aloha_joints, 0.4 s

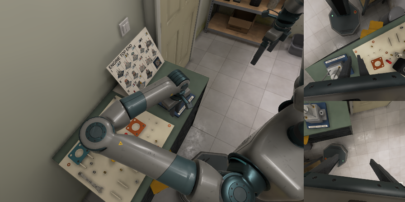R joints 158 -16 129 133 36 50 109, 355 -401 327, 0 0 -100, 0 -100 0, 128. L joints 105 35 -94 130 -77 85 -85, 438 118 215, 0 0 -100, -1 100 0, 23. Torso joints 742. Base. Camera 168 412 988, 44 -27 -86, -62 -78 -6
[1.838, 0.603, -1.640, 2.265, -1.349, 1.492, -1.487, 0.18, 2.764, -0.283, 2.259, 2.319, 0.624, 0.881, 1.895, 1.00, 0.742, 0.000, 0.000, 0.000]

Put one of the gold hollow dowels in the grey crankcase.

[1.700, 0.812, -1.733, 2.347, -1.556, 1.460, -1.605, 0.18, 2.772, -0.279, 2.267, 2.321, 0.612, 0.881, 1.908, 1.00, 0.742, 0.000, 0.000, 0.000]
